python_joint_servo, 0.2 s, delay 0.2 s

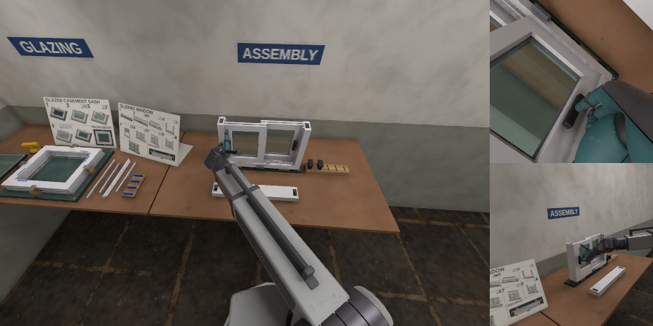R joints -35 84 107 -49 -40 -120, 738 322 246, 99 0 12, 12 1 -99, 64, tips 15 -9 122, 16 104 118, 6 36 87, -9 31 78, -18 32 70. Torso joints 695. Base. Head 5 48. Camera 28 178 873, 67 6 -74, 9 -100 0
arm.servo_j([-0.608, 1.464, 0.107, -0.847, -0.705, -2.088])
arm.gripper.move(0.064)
arm.move_thumb(0.015, -0.009, 0.122)
arm.move_index(0.016, 0.104, 0.118)
arm.move_middle(0.006, 0.036, 0.087)
arm.move_ring(-0.009, 0.031, 0.078)
arm.move_little(-0.018, 0.032, 0.070)
torso.move(0.695)
base.move(0.000, 0.000, 0.000)
head.move(0.085, 0.838)

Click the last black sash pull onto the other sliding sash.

arm.servo_j([-0.620, 1.455, 0.096, -0.893, -0.695, -2.040])
arm.move_index(0.016, 0.103, 0.118)
arm.move_little(-0.018, 0.033, 0.070)
base.move(0.001, 0.000, -0.001)
